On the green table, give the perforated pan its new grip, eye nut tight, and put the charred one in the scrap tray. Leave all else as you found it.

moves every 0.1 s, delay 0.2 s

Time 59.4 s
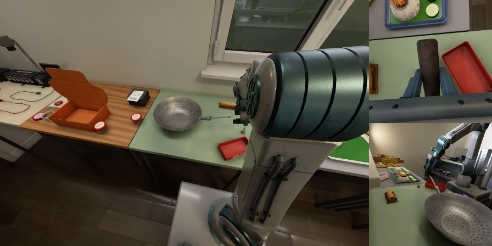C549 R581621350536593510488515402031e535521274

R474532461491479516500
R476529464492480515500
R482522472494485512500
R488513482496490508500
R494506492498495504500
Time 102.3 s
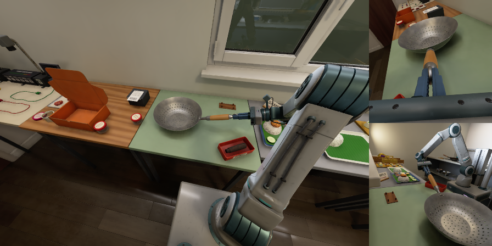C549 R569620361414541530543528586006e576536297

R500500500447524518500
R500500500447524518500
R499500500447524518500
R499500499447524518500
R499500499447524518500e492501507
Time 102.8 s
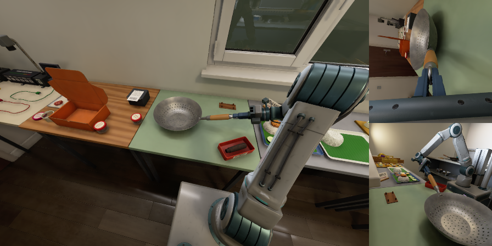C549 R569620362414541530545589506006e573536299

R500500500447524518500
R500500500448524518500
R500501500448524519500
R500500500447524519500
R499500500447524519500
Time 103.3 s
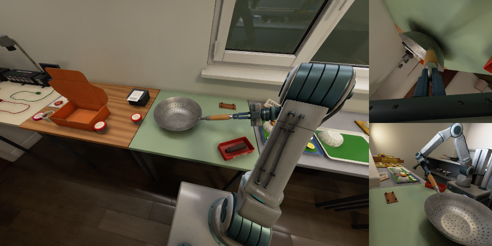C549 R569620361414541530502561421006e570536302

R499499500447524518500e492502507
R499500500448525518500
R500500500448525518500
R500501500448525519500
R500500500447525519500
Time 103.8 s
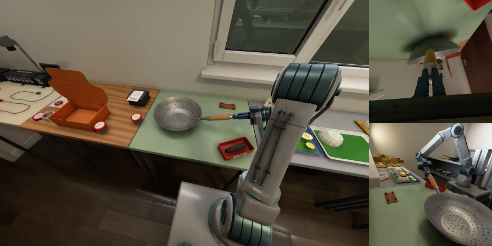C549 R569620361414541530457472414006e566537305

R500500501447525518500e492504507
R499500501448525518500
R500501500448525518500
R500501500448525518500
R499500500447525518500
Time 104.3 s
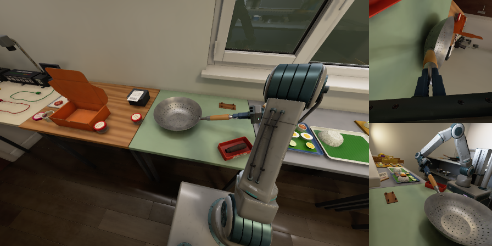C549 R569620362414541530455411493006e563539307

R499500501450523517538e493503506
R500500501467515511500
hold
hold
R500500499504499499500
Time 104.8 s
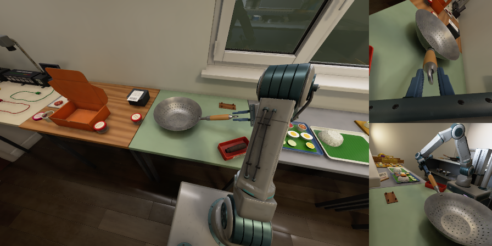C549 R568620362414541530493432573040e561540310

R500500500520491493500
R500500500539482487500
R500500500550477483500
R500500500552476482500e505498496
R500500499552475482500
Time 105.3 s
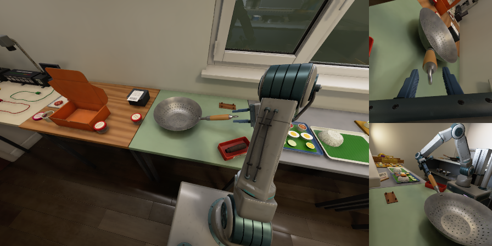C549 R569620362414541530480418553044e562539309

R500500500553475482500
R500500500553475482500
R500500500553476482500
R500500500552476482500
R500500500552475483500e504499497
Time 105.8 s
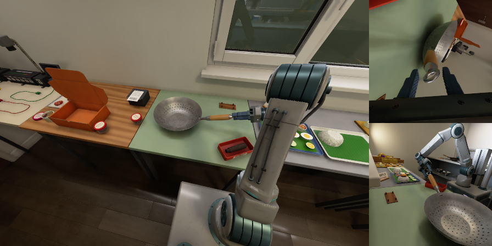C549 R568620362414541530450424458044e565538306

R501499500553475482500
R500500500553475482500
R500500499553476482500
R500500499552476482500
R500500500552475482500
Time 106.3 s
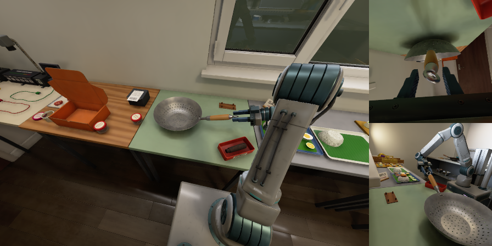C549 R569620362414541530470506405044e568537304

R500499500552475482500e504500497
R500500500553475482500
R500500500553475482500
R500500500553475482500
R501500500552476483500
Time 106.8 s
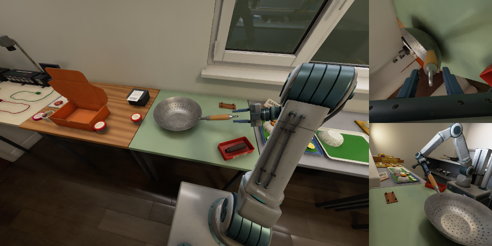C549 R568620361414541530520582446044e570536301

R500500500552476483500
R500500500553476482500
R500500500553476482500e504499497
R500499500553475482500
R500500500552475482500
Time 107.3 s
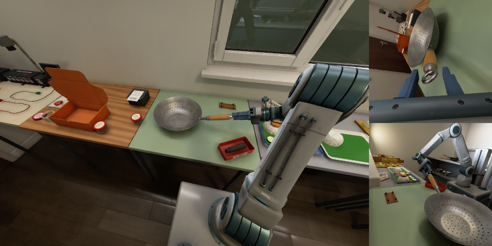C549 R569620362414540530550576541044e574536299

R500500500553476482500
R500500500553476482500
R500499500549477483500
R500500500532485489500
R500500500514494495500
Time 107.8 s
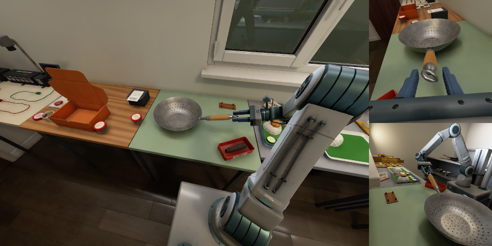C549 R568620362414540530530494595044e577536297

hold
R500499500500500500460
R500500500500500500460
R500500500500500500472
R500500500
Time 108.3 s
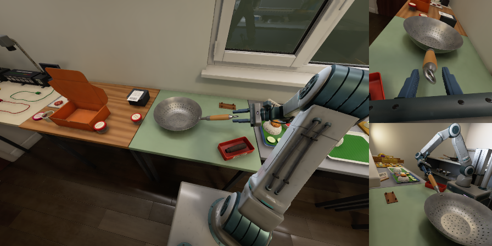C549 R568620362414541530515465592028e578536295

hold
hold
R500500500481509506509
R500500500463518513500e493500505
R500500500452522516500
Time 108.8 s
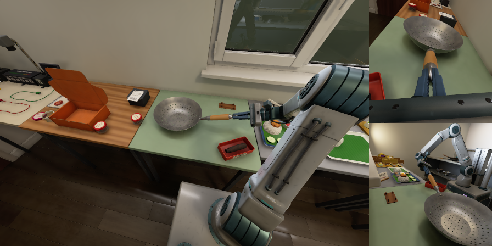C549 R568620362414541530516466593006e578536295

R500500500452522517500
R500500500451523517500
R500500500451523517500
R500500500451522516500
R500501500452522516500
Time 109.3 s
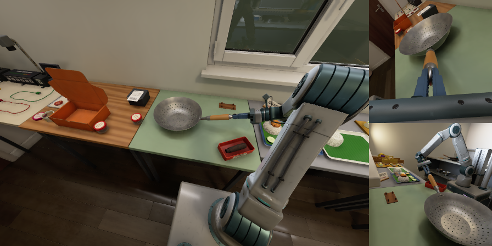C549 R568620362414541530548548573007e575536298

R500501500451522517500
R500501500451523517500e493502507
R500500500451523517500
R500500500451522516500
R500501500452522517500
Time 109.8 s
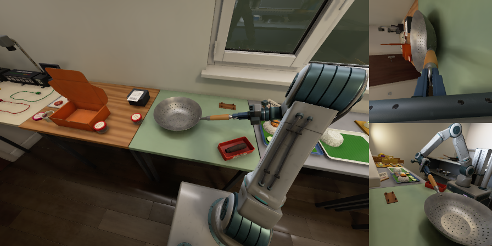C549 R568620362414541530540591492007e573536300

R500501500452522517500
R500501500451523517500
R499500500452522516500e492502506
R500500500456521515500
R500500500460519513500
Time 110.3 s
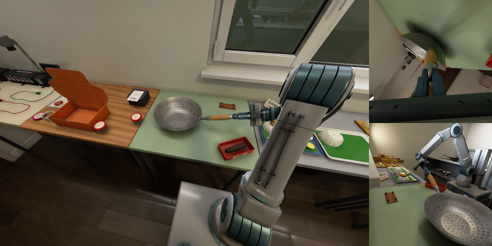C549 R569620362414541530497556417007e570537302

R500500500461518513500
R500500500464516512509
R500500500475511509509
R500500500489505504509
R500500500496502501509
